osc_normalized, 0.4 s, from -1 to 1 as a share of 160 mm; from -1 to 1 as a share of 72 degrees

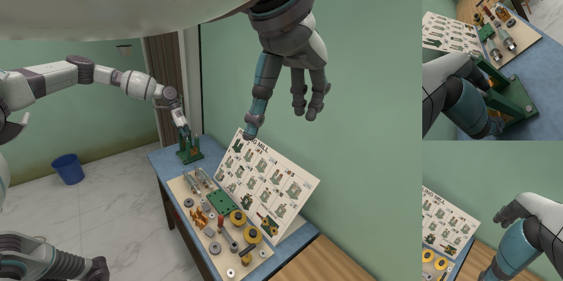R 580 -381 564, 0 0 -100, 100 0 0, 119, tips 21 -14 152, 30 130 154, 6 130 155. L 691 318 117, 12 0 -99, 1 100 0, 24, tips 21 -27 153, 22 -88 155, 8 -54 92. Camera 311 -566 721, 46 70 -56, 83 -55 -1

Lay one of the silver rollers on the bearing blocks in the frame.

[0.000, 0.000, 0.000, 0.000, 0.000, 0.000, -1.00, 0.000, 0.000, 0.000, 0.000, 0.000, 0.000, 0.000, 0.000, 0.000, 0.005, 0.003, 0.427, 0.000, 0.000, 0.000, 0.60, 0.000, 0.000, 0.000, 0.000, 0.000, 0.000, 0.000, 0.000, 0.000]
